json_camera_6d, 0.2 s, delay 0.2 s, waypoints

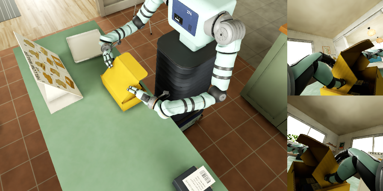R -174 -171 1129, 44 90 0, -29 15 -94, 42, tips 12 12 105, 18 67 105, 4 67 105. L -50 -27 1028, -53 -27 80, 72 36 60, 42, tips 12 -12 104, 18 -67 106, 4 -67 105. Base. Camera 1775, -1 -56 -83
{"right": {"position": [-0.174, -0.171, 1.129], "rotation": [0.847, -0.418, -0.327, -0.292, 0.148, -0.945], "gripper": 0.042, "thumb": [0.012, 0.012, 0.105], "index": [0.018, 0.067, 0.105], "middle": [0.004, 0.067, 0.105]}, "left": {"position": [-0.050, -0.027, 1.028], "rotation": [0.450, -0.893, -0.001, 0.716, 0.360, 0.599], "gripper": 0.042, "thumb": [0.012, -0.012, 0.104], "index": [0.018, -0.067, 0.106], "middle": [0.004, -0.067, 0.105]}, "base": [0.000, 0.000, 0.000]}

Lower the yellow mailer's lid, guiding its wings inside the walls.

{"right": {"position": [-0.172, -0.167, 1.135], "rotation": [0.866, -0.410, -0.286, -0.264, 0.110, -0.958], "gripper": 0.041, "thumb": [0.012, 0.013, 0.104], "index": [0.017, 0.066, 0.105], "middle": [0.004, 0.066, 0.105]}, "left": {"position": [-0.050, -0.025, 1.035], "rotation": [0.472, -0.881, 0.048, 0.684, 0.400, 0.610], "gripper": 0.040, "thumb": [0.012, -0.013, 0.104], "index": [0.018, -0.064, 0.105], "middle": [0.004, -0.066, 0.105]}, "base": [0.000, -0.001, 0.000]}
